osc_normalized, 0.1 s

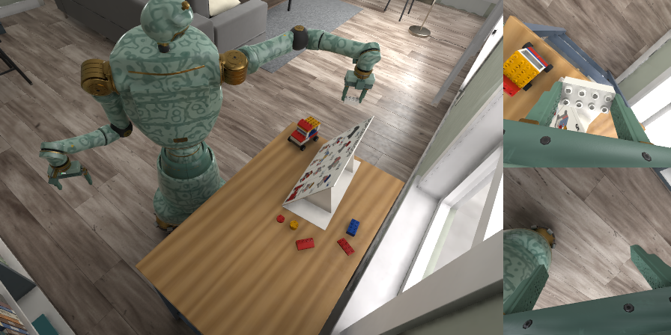R 194 -473 680, 1 0 -100, 5 -100 0, 110. L 165 754 974, 0 0 -100, 38 93 0, 62. Base. Camera 1067 53 1741, -60 18 -78, 22 97 6

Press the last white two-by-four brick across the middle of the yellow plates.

[0.000, 0.000, 0.000, 0.000, 0.000, 0.000, -1.00, 0.000, 0.000, 0.000, 0.000, 0.000, 0.000, 0.04, 0.066, -0.044, 0.029]
